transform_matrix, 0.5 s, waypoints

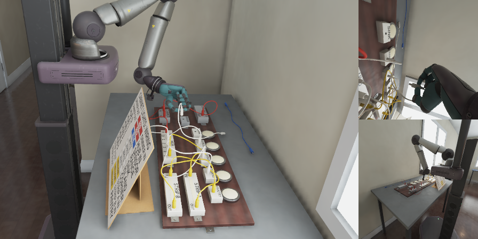R 412 -112 983, 21 -88 -41, 98 20 7, 1, tips 18 34 106, 19 56 108, 6 44 65, -10 43 58, -21 41 52. Base. Camera 253 -1192 1510, 12 88 -46, 99 -10 6
matrix: -0.023 0.976 0.214 0.412 0.419 0.204 -0.885 -0.112 -0.908 0.069 -0.414 0.983; gripper: 0.001; thumb: 0.018 0.034 0.106; index: 0.019 0.056 0.108; middle: 0.006 0.044 0.065; ring: -0.010 0.043 0.058; little: -0.021 0.041 0.052
base: 0.000 0.000 0.000

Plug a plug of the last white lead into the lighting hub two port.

matrix: 0.052 0.998 0.033 0.365 0.507 0.002 -0.862 -0.116 -0.860 0.062 -0.506 0.879; gripper: 0.000; thumb: 0.018 0.041 0.103; index: 0.020 0.049 0.104; middle: 0.006 0.045 0.063; ring: -0.010 0.043 0.057; little: -0.021 0.042 0.052
